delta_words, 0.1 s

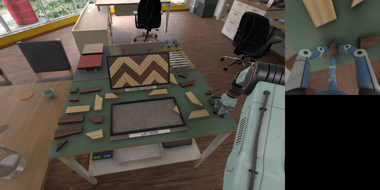R 500 698 515, -5 100 -5, 66 8 75, 34, tips 0 -24 147, 23 13 146, -22 13 147. Base. Camera 722, 0 72 69, 100 0 0

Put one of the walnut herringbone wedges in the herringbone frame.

R down 3 tipaway 0 close 9t500505500i496498500m504497500
